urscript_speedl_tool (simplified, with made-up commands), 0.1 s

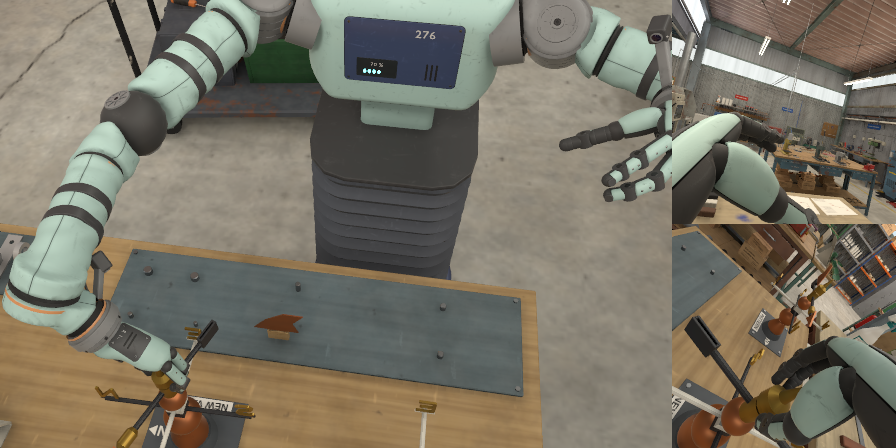R -229 775 351, 0 100 0, 93 0 -37, 30, tips 13 18 104, 20 61 106, 5 61 105. L 236 432 407, -93 29 -21, -7 42 90, 81, tips 13 10 103, 18 -89 104, 3 -89 105. Base. Camera 997, 0 79 61, 100 0 0

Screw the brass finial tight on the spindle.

right: speedl(in_tool([0.000, 0.000, 0.000, 0.00, 0.00, 0.00]), a=5)
right: rq_move(194)
right: set_thumb([0.000, 0.000, 0.000])
right: set_index([0.000, 0.000, 0.000])
right: set_middle([0.000, 0.000, 0.000])
left: speedl(in_tool([0.000, 0.000, 0.000, 0.00, 0.00, 0.00]), a=5)
left: rq_move(0)
left: set_thumb([0.000, 0.000, 0.000])
left: set_index([0.000, 0.000, 0.000])
left: set_middle([0.000, 0.000, 0.000])
set_base([0.000, 0.000, 0.00])
